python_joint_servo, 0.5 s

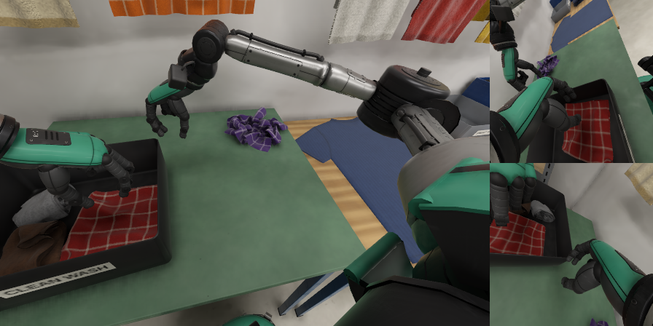R joints 93 52 -78 104 87 -63 5, 531 -111 1032, 1 1 -100, 69 73 1, 36, tips 15 22 125, 24 72 126, 7 72 126, -10 40 66, -22 39 60. L joints 92 50 -77 116 104 -65 -21, 408 41 1029, 1 0 -100, -9 100 0, 36, tips 15 -22 124, 24 -72 126, 6 -72 125, -10 -40 66, -21 -39 59. Torso joints 256. Base. Head -31 39. Camera 122 -45 1313, 59 -41 -70, -52 -85 6
right.servo_j([1.630, 0.905, -1.360, 1.810, 1.518, -1.091, 0.096])
right.gripper.move(0.036)
right.move_thumb(0.015, 0.022, 0.125)
right.move_index(0.024, 0.072, 0.126)
right.move_middle(0.007, 0.072, 0.126)
right.move_ring(-0.010, 0.040, 0.066)
right.move_little(-0.022, 0.039, 0.060)
left.servo_j([1.613, 0.880, -1.348, 2.023, 1.824, -1.134, -0.374])
left.gripper.move(0.036)
left.move_thumb(0.015, -0.022, 0.124)
left.move_index(0.024, -0.072, 0.126)
left.move_middle(0.006, -0.072, 0.125)
left.move_ring(-0.010, -0.040, 0.066)
left.move_little(-0.021, -0.039, 0.059)
torso.move(0.256)
base.move(0.000, 0.000, 0.000)
head.move(-0.549, 0.679)

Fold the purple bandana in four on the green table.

right.servo_j([1.620, 1.188, -1.376, 1.960, 1.403, -1.085, 0.325])
right.move_middle(0.006, 0.073, 0.126)
right.move_little(-0.022, 0.039, 0.059)
left.servo_j([1.657, 0.741, -1.407, 2.044, 1.614, -1.061, -0.008])
left.gripper.move(0.035)
left.move_thumb(0.015, -0.021, 0.124)
left.move_ring(-0.010, -0.041, 0.066)
left.move_little(-0.022, -0.039, 0.060)
